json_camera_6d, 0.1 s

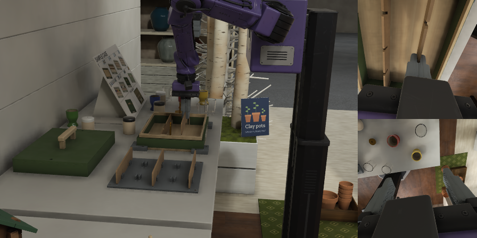R 81 -387 2099, -2 96 28, 10 -28 96, 94. L 25 -16 1681, -1 95 31, 99 5 -11, 3. Base. Camera 533, 2 -96 -28
{"right": {"position": [0.081, -0.387, 2.099], "rotation": [-0.995, -0.042, 0.088, 0.096, -0.277, 0.956], "gripper": 0.094}, "left": {"position": [0.025, -0.016, 1.681], "rotation": [0.120, -0.310, 0.943, 0.993, 0.047, -0.111], "gripper": 0.003}, "base": [0.000, 0.000, 0.000]}

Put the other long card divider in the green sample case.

{"right": {"position": [0.081, -0.387, 2.099], "rotation": [-0.995, -0.042, 0.088, 0.096, -0.277, 0.956], "gripper": 0.094}, "left": {"position": [0.024, -0.010, 1.681], "rotation": [0.121, -0.310, 0.943, 0.993, 0.048, -0.112], "gripper": 0.000}, "base": [0.000, 0.000, 0.000]}
